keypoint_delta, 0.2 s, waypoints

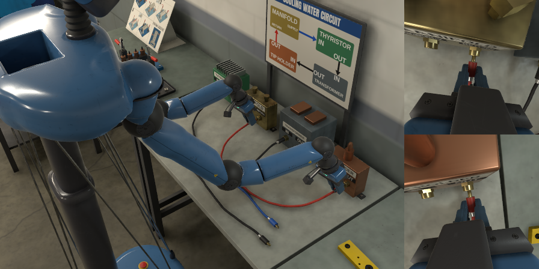R 404 1165 1110, 35 93 9, 54 -12 -83, 17. L 135 1165 1525, 34 93 12, 53 -9 -84, 17. Base. Camera 1223, -4 63 78, 100 6 0

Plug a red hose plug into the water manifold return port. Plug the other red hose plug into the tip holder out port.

R507499506509499486492503513 L508499506490502513507499486 B500500500
